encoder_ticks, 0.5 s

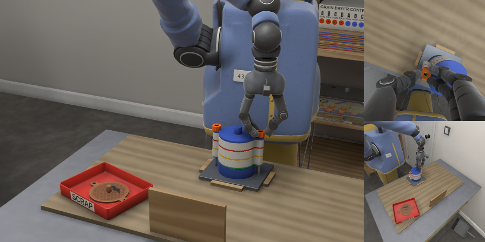R joints 145 14 -120 120 -50 39 -79, 572 40 173, 0 0 -100, 7 -100 0, 14, tips 0 -19 176, 15 19 178, -15 17 178. Torso joints 448. Base. Camera 2094 103 874, -90 -17 -41, -18 98 -1
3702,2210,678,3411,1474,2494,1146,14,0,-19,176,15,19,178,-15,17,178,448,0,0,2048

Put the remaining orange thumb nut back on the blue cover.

3658,2229,730,3403,1403,2480,1762,0,0,-8,172,15,7,174,-15,10,175,448,0,0,2048
